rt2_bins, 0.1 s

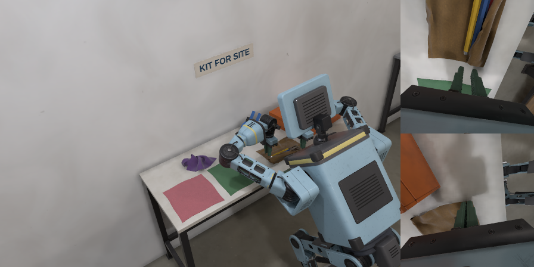R 405 -130 14, -1 0 -100, -100 4 1, 2. L 440 108 63, 1 2 -100, -100 6 0, 18. Base. Camera -668 1016 1213, 75 -34 -56, -49 -86 -13

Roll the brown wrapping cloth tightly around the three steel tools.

0 126 128 128 128 128 128 241 128 128 128 128 128 128 214 128 128 128
